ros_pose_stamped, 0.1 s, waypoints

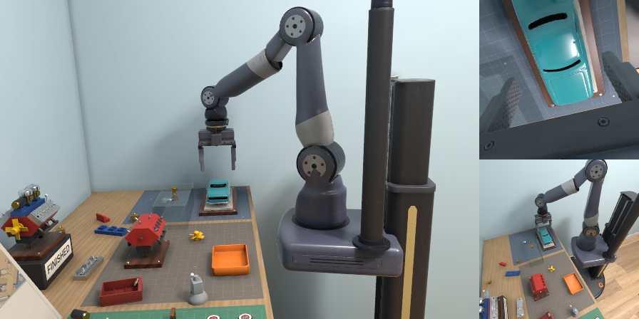R 384 -110 123, 1 -1 -100, -98 -21 0, 88. Base. Camera 82 1093 426, 18 -96 -22, -98 -18 -3
pose: {position: {x: 0.3841, y: -0.1103, z: 0.1227}, orientation: {x: 0.777, y: -0.630, z: 0.004, w: 0.001}}
gripper: {position: 0.0881}
base: {forward: 0.0000, left: 0.0000, turn_left: 0.000}

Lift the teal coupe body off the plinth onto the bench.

pose: {position: {x: 0.3848, y: -0.1100, z: 0.0872}, orientation: {x: 0.780, y: -0.626, z: 0.002, w: -0.001}}
base: {forward: 0.0002, left: -0.0001, turn_left: 0.001}
